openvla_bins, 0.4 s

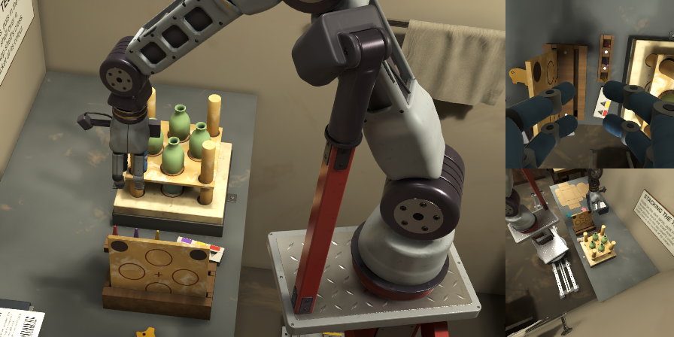R -226 11 1404, -10 71 70, -1 -71 71, 25, tips 19 -21 146, 18 20 147, -18 21 147, -18 -21 147. Base. Camera 2054, 9 -70 -70

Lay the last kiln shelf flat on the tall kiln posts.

128 128 128 128 128 128 52 128 128 128 128 128 128 128 128 128 128 128 128 54 145 117
